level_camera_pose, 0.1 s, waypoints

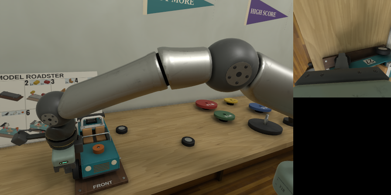R -217 355 402, -12 95 28, -37 -30 88, 0. Base. Camera 1250, 1 31 95, 100 -3 0
R446589350488595528463470588000 B500500500

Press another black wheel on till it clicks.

R448589352491595529463470588001
